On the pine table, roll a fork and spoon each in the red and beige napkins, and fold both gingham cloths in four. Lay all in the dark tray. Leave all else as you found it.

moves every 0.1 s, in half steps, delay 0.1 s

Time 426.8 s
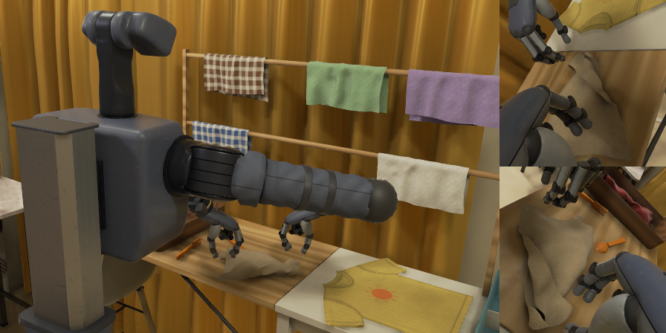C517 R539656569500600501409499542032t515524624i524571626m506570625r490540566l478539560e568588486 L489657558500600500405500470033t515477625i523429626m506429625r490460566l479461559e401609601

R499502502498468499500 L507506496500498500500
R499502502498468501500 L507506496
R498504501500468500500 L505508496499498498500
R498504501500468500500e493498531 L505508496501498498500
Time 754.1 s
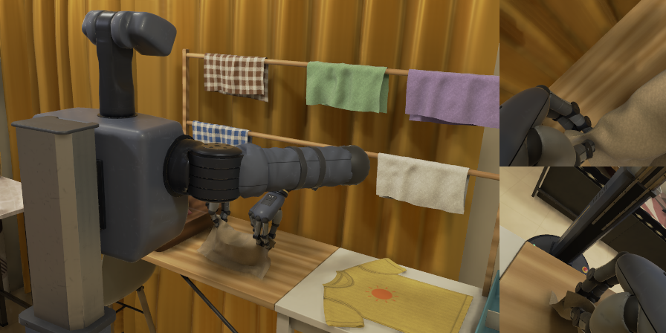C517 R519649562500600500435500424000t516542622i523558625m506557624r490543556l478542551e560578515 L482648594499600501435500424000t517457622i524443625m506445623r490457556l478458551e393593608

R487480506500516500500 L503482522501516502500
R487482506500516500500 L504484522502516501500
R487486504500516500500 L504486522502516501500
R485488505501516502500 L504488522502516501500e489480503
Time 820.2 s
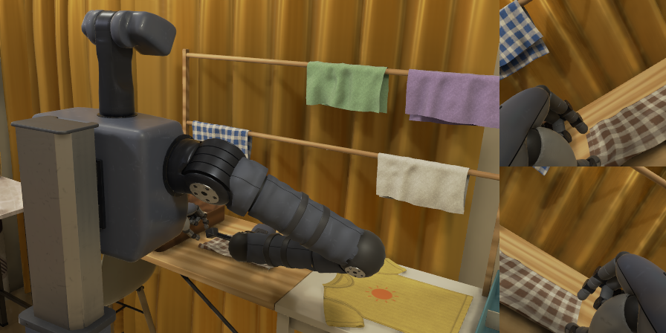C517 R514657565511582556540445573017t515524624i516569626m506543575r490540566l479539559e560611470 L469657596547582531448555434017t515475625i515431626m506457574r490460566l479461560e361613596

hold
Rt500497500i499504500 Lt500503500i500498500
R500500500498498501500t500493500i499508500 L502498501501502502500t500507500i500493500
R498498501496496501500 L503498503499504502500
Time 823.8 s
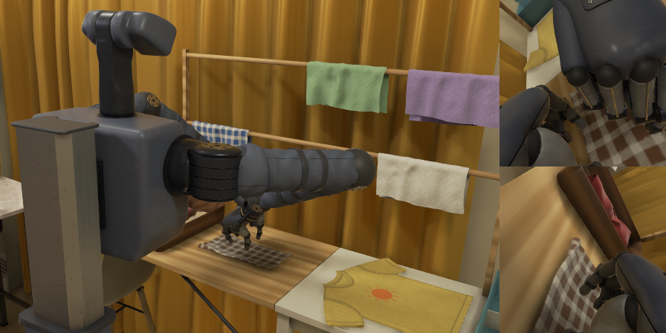C517 R498661586518593533418496557027t515517624i515576626m506543575r490540566l479539559e562579510 L507661603506600502416504554027t515482625i515424626m506457574r490460566l479461560e427564599

L504500499500502500500
R498500501
hold
hold
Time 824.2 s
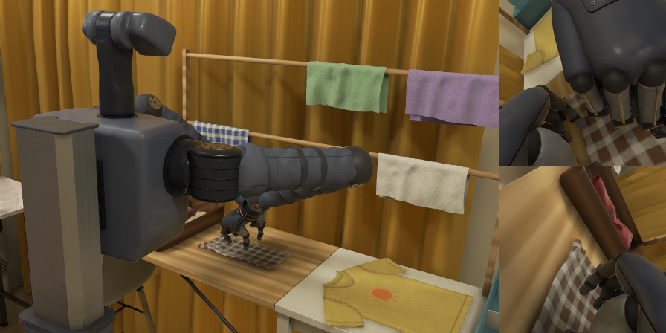C517 R497662586518593533417497555027t515517624i515576626m506543575r490540566l479539559e561578512 L508662603505600502417503555027t515482625i515424626m506457574r490460566l479461560e429565599

R500502500 L500504500
R500508500 L500508500e491512505
R500514500 L500512500e492520507
R498516501 L500518500
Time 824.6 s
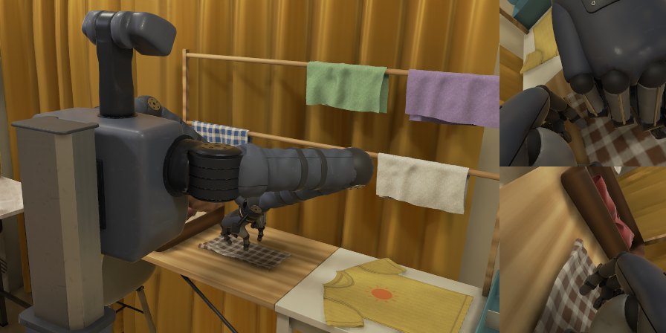C517 R497663586518593532417497556027t515517624i515576626m506543575r490540566l479539559e561579512 L508663603506600502417503555027t515482625i515424626m506457574r490460566l479461560e428567599

R498520501499500498500 L499520498
R500522500 L501522498
R499522498 L500520500e499522502
R499520498 L500518500e495522504
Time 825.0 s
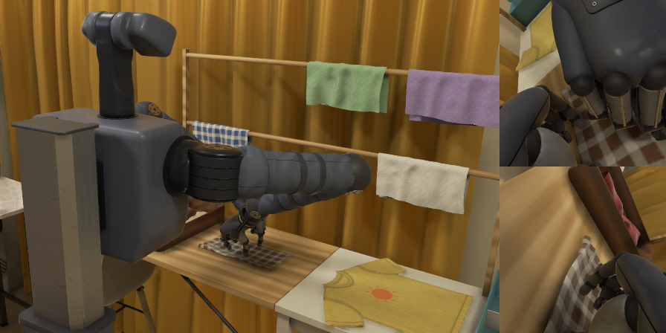C517 R497667587519593532417498556027t515517624i515576626m506543575r490540566l479539559e561583513 L508667603506600502417503555027t515482625i515424626m506457574r490460566l479461560e428571600

R500514500499500498500e500508500 L500514500502500501500e496518501
R500508500e497506503 L500510500
Re498504501 L500506500500500500500
R500504500
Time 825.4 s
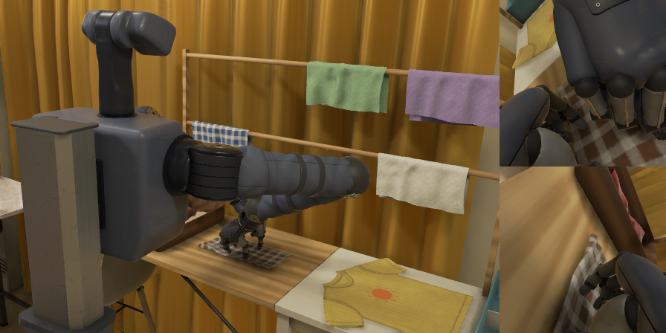C517 R497670586520593532417499555028t514517624i515576626m506543575r490540566l479539559e560585513 L508669603505600503417502555027t515482624i515424626m506457574r490460566l479461560e427574600

Lt500501500
hold
Rt501502500i500498499 Lt501499500i500502500
Rt502508500i501493499m500500499r500500499l500501499 Li500502499
Rt502513498i501488498m500500497r500500497l501501498 Lt501498500
Rt502517497i501485497l501500497 Lt500498500
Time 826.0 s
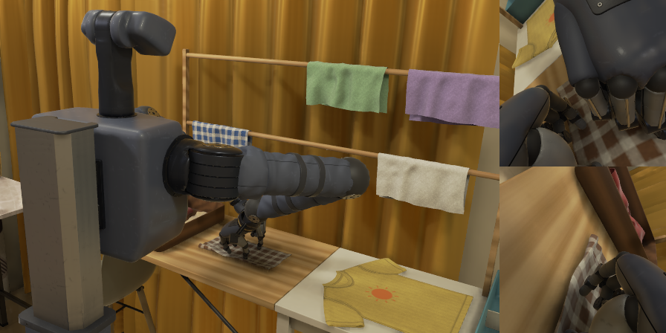C517 R497670586520593532417499556026t514517624i515574625m506543575r490540566l479539559e560585513 L508669603505600503417502555027t515482624i515425626m506457574r490460566l479461560e428575600

Rt502515497i501487497m500500497r500500497l501500497 Lt500496500i499502500
Rt501508499i500494499m500500497r500500497 Lt500495500i500504500r500500499l500500499
Rt501501501i500499501m500500497r500500497l500500498 Lt501489498i501510498m501500497r500500497l500500497
Rt500497502i499502502m500500497r500500497l500500498 Lt501483497i502516497
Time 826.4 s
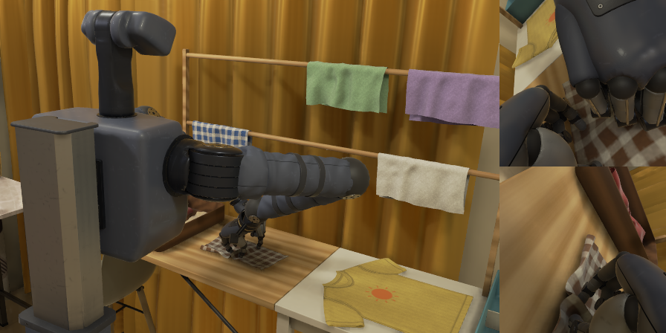C517 R497670586520593532417499555003t515534622i516560622m506543570r490540562l479539556e560585513 L508669603505600503417502555024t515481624i515427625m506457574r490460566l479461560e428574600

Lt501484497i501514497m500500497r500500497
Rt500495501i499503501m501500500r499500500l501500500 Li501510498m500500497r500500497l501500498
Rt500493501i499506501m500500502r500500502l500500502 Li500504500m500500497r500500497l501499498
Rt500491501i499508501r500501505l500500505 Lt500501501i500499501m500500497r500500497l501499498
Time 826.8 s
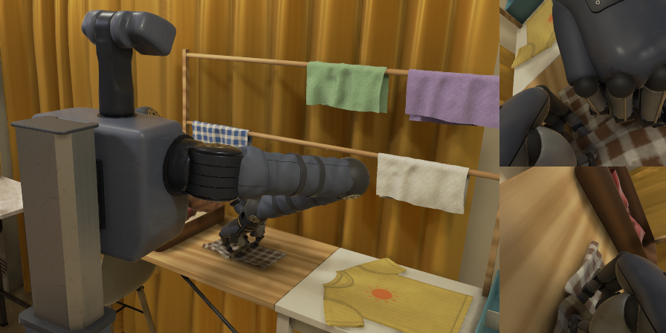C517 R497670586520593532417498555005t515533623i516562624m507543568r490540560l479539554e560585513 L508670603505600503417502555000t516464622i517442622m506457570r490460562l479461557e427575600

Rt501491502i500508501m499500502 Lt499502502i499497502m500500497r500500497l500500498
Rt501492502i500506501m500500502r500501503 Lt499503502m500500497r500499498l500500498
Rt501493501i500505500m500500502r500500502 Lt499503501i499498501m500499499
Rt502494501i500503500m500500502l500500501 Lm500499501r499498500l500500501
